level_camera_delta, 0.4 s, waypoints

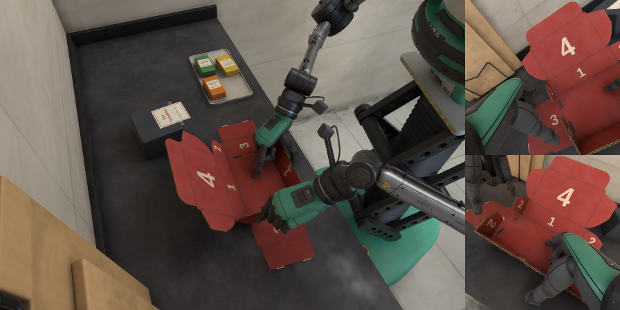R 111 732 531, 17 93 -34, -89 1 -45, 71, tips 15 -10 122, 15 108 123, 6 44 74, -10 40 66, -21 39 59. L 102 673 361, -10 99 14, 96 5 28, 62, tips 15 7 125, 15 -96 127, 7 -43 74, -10 -40 66, -21 -39 60. Base. Camera 743, 0 79 61, 100 0 0

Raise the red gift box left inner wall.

R502510501502500498485t497503501i497497500m500500499r500500500l501500499 L510479477493524505484t500486495i500506499m500500500r500500499l500500500 B500500500
